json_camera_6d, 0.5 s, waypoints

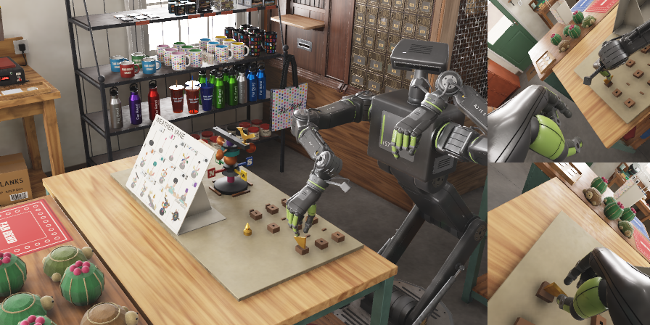R 178 211 1728, -1 90 44, -84 23 -50, 8, tips 15 30 124, 15 63 126, 7 43 74, -10 40 66, -21 39 60. L 458 -28 1595, -1 90 44, 91 -17 37, 21, tips 15 -22 124, 15 -72 126, 6 -43 74, -10 -40 66, -21 -39 59. Base. Camera 1008, 0 -91 -42
{"right": {"position": [0.178, 0.211, 1.728], "rotation": [0.548, 0.371, -0.749, -0.836, 0.233, -0.496], "gripper": 0.008, "thumb": [0.015, 0.030, 0.124], "index": [0.015, 0.063, 0.126], "middle": [0.007, 0.043, 0.074], "ring": [-0.010, 0.040, 0.066], "little": [-0.021, 0.039, 0.060]}, "left": {"position": [0.458, -0.028, 1.595], "rotation": [-0.408, -0.401, 0.820, 0.913, -0.174, 0.369], "gripper": 0.021, "thumb": [0.015, -0.022, 0.124], "index": [0.015, -0.072, 0.126], "middle": [0.006, -0.043, 0.074], "ring": [-0.010, -0.040, 0.066], "little": [-0.021, -0.039, 0.059]}, "base": [0.000, 0.000, 0.000]}

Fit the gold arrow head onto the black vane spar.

{"right": {"position": [0.178, 0.233, 1.737], "rotation": [0.556, 0.363, -0.748, -0.831, 0.240, -0.501], "gripper": 0.000, "thumb": [0.015, 0.035, 0.124], "index": [0.017, 0.056, 0.126], "middle": [0.007, 0.043, 0.073], "ring": [-0.010, 0.040, 0.066], "little": [-0.021, 0.039, 0.060]}, "left": {"position": [0.458, -0.028, 1.595], "rotation": [-0.408, -0.401, 0.820, 0.913, -0.174, 0.369], "gripper": 0.021, "thumb": [0.015, -0.022, 0.124], "index": [0.015, -0.072, 0.126], "middle": [0.006, -0.043, 0.074], "ring": [-0.010, -0.040, 0.066], "little": [-0.021, -0.039, 0.059]}, "base": [0.000, 0.000, 0.000]}
